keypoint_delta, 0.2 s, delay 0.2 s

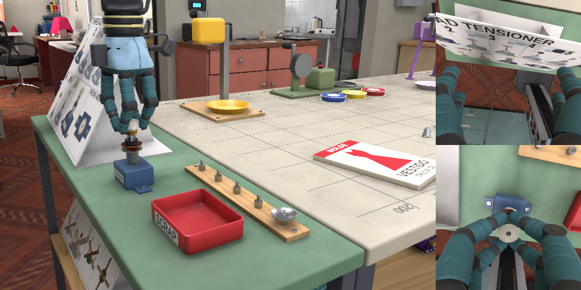R -141 165 618, 0 100 0, 67 0 -75, 0, tips 18 -8 131, 19 8 132, -19 8 132, -19 -8 132. L -281 -58 893, 0 100 0, 63 0 -77, 112, tips 19 66 131, 19 -66 131, -19 -66 131, -19 66 131. Camera 272, 0 32 95, 100 0 0

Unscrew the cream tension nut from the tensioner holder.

R501501500493500488506500512t500507496i500488494m500485493r500512494 L500500500500500501500500500
